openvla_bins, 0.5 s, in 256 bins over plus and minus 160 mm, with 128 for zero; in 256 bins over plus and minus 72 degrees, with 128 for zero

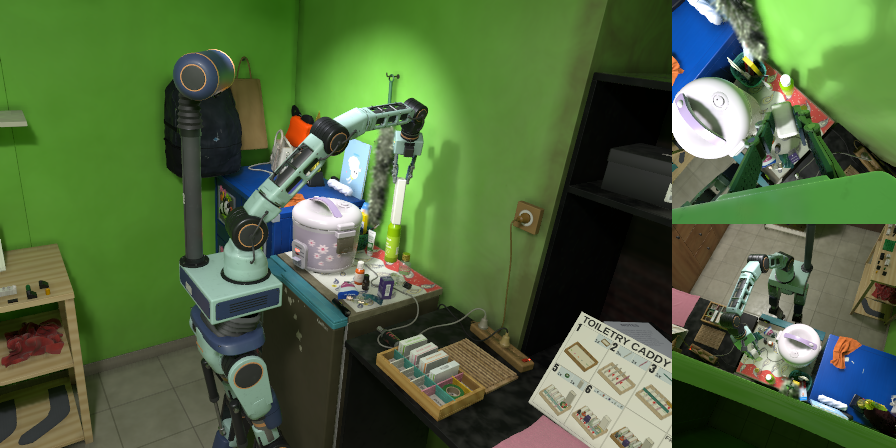R 241 -171 1842, -6 72 69, 100 7 2, 33. Base. Camera 920, 8 -92 -38

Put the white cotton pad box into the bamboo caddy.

154 166 40 109 169 156 52 128 128 128
